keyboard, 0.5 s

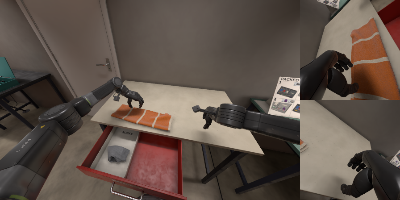R 300 433 347, 4 99 10, 38 -11 92, 51, tips 15 14 124, 21 79 125, 4 80 125, -13 79 122, -27 82 109. L -103 491 535, 0 99 11, -100 1 -10, 45, tips 15 -17 124, 21 -77 125, 4 -77 125, -13 -78 122, -28 -80 109. Base. Camera 712, 0 63 78, 100 0 0

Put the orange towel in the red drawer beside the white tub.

R> x1 L> d36 f3 s25 i2 e18
